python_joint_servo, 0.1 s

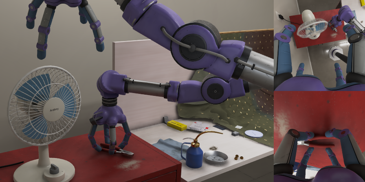R joints 67 -7 27 35 -114 100, 790 -172 172, 0 0 -100, 55 -84 0, 70, tips 0 -39 178, 42 -1 178, -1 50 178, -45 1 179. L joints 101 1 30 134 158 -149, 778 178 664, 21 -34 -92, -7 -94 33, 195, tips 0 110 179, 110 0 179, 0 -110 179, -110 0 179. Camera 279 1049 786, 30 -91 -27, -95 -32 2
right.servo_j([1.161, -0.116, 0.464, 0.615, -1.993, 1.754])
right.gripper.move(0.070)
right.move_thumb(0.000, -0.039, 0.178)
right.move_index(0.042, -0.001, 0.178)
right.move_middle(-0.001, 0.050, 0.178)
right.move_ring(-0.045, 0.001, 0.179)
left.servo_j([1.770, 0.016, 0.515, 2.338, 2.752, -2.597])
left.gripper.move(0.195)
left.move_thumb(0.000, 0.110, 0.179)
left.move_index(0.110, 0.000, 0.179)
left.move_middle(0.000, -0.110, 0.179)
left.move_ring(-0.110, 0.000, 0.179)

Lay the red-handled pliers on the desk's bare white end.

right.servo_j([1.119, -0.105, 0.605, 0.696, -2.138, 1.820])
right.gripper.move(0.055)
right.move_thumb(0.000, -0.028, 0.174)
right.move_index(0.025, 0.001, 0.172)
right.move_middle(0.000, 0.035, 0.174)
right.move_ring(-0.024, -0.003, 0.171)
left.servo_j([1.769, 0.015, 0.517, 2.336, 2.754, -2.598])
